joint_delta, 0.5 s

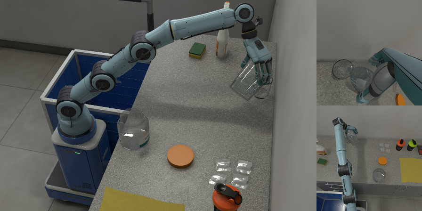R joints -104 49 -9 35 150 -86 -134, 138 843 1077, 5 -10 -99, 61 79 -4, 108, tips 18 -12 146, 25 117 150, 6 111 150, -15 112 144, -33 113 127. Camera 1440 775 2123, -69 -19 -70, -24 97 -3

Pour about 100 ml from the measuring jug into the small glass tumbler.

R499504498493498494496485t498516502i501488502m499486499r500500500l500500500
